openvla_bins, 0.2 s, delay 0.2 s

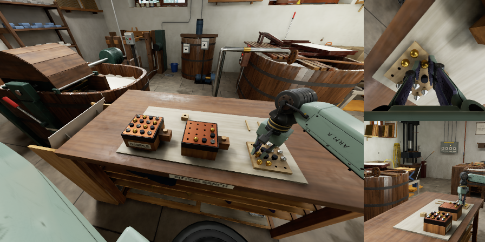R 324 130 505, 0 77 64, -57 -53 63, 18. Base. Camera 485, 0 -77 -64

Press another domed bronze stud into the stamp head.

115 104 112 128 128 128 0 128 128 128
